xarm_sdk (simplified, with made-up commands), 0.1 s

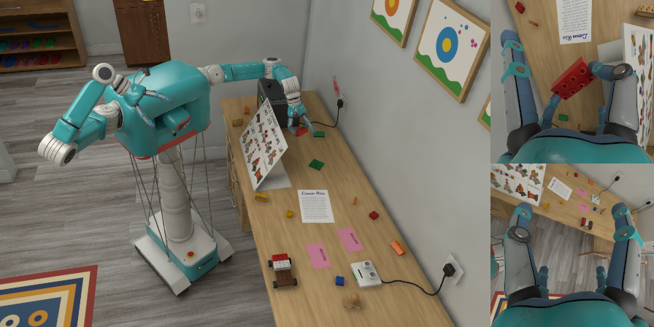R 314 -181 609, 51 55 -67, 62 -77 -16, 126, tips 0 -73 123, 72 0 123, 0 72 123, -72 0 123. L 472 439 303, 40 0 -92, -4 -100 -2, 56, tips 0 38 123, 85 0 117, 0 -32 123, -79 0 121. Base. Camera 1388 -754 1412, -55 51 -67, 67 74 1
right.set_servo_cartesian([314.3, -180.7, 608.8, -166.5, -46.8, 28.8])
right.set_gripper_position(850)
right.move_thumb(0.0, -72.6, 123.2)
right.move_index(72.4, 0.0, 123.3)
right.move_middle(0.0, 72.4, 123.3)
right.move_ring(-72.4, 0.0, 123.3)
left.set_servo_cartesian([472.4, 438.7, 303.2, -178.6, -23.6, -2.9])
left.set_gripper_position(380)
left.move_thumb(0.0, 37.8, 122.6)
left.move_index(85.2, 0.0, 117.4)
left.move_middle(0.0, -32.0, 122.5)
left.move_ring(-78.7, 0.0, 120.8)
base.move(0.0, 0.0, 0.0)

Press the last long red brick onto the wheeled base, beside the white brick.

right.set_servo_cartesian([314.0, -180.7, 608.9, -166.5, -46.8, 28.8])
left.set_servo_cartesian([474.1, 392.3, 338.0, -178.2, -26.8, -4.1])
left.set_gripper_position(279)
left.move_thumb(0.0, 1.4, 104.9)
left.move_index(85.8, 0.0, 117.2)
left.move_middle(0.0, 15.7, 89.5)
left.move_ring(-78.3, 0.0, 121.0)
base.move(-0.3, 0.0, 0.0)
